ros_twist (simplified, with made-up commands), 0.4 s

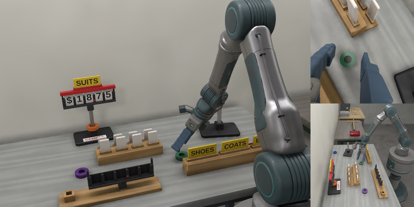R 586 -89 56, 42 25 -87, 50 -87 0, 68. Base. Camera -397 604 747, 79 -46 -40, -52 -86 -4

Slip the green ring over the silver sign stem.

twist: {linear: {x: -0.017, y: 0.019, z: -0.044}, angular: {x: 0.00, y: 0.00, z: 0.00}}
gripper: {position: 0.068}
cmd_vel: {linear: {x: 0.000, y: 0.000}, angular: {z: 0.000}}
